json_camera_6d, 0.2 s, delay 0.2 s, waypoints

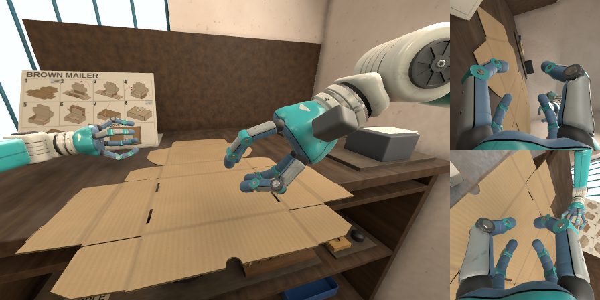R 26 29 239, -78 55 29, -19 -66 73, 39, tips 0 -26 123, 26 0 123, 0 26 123, -26 0 123. L -272 -38 469, 91 -15 40, -22 -97 13, 66, tips 0 39 123, 39 0 123, 0 -40 123, -39 0 123. Base. Head -5 21. Camera 203, 0 -94 -35
{"right": {"position": [0.026, 0.029, 0.239], "rotation": [-0.591, -0.515, -0.621, -0.188, -0.661, 0.727], "gripper": 0.039, "thumb": [0.000, -0.026, 0.123], "index": [0.026, 0.000, 0.123], "middle": [0.000, 0.026, 0.123], "ring": [-0.026, 0.000, 0.123]}, "left": {"position": [-0.272, -0.038, 0.469], "rotation": [-0.362, 0.207, 0.909, -0.222, -0.966, 0.132], "gripper": 0.066, "thumb": [0.000, 0.039, 0.123], "index": [0.039, 0.000, 0.123], "middle": [0.000, -0.040, 0.123], "ring": [-0.039, 0.000, 0.123]}, "base": [0.000, 0.000, 0.000], "head": [-0.080, 0.358]}

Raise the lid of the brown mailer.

{"right": {"position": [0.034, 0.099, 0.207], "rotation": [-0.486, -0.371, -0.791, -0.153, -0.855, 0.495], "gripper": 0.040, "thumb": [0.000, -0.026, 0.123], "index": [0.027, 0.000, 0.123], "middle": [0.000, 0.027, 0.123], "ring": [-0.027, 0.000, 0.124]}, "left": {"position": [-0.276, -0.037, 0.472], "rotation": [-0.354, 0.206, 0.912, -0.286, -0.952, 0.104], "gripper": 0.066, "thumb": [0.000, 0.039, 0.123], "index": [0.040, 0.000, 0.123], "middle": [0.000, -0.040, 0.123], "ring": [-0.040, 0.000, 0.123]}, "base": [0.000, 0.000, 0.001], "head": [-0.080, 0.358]}
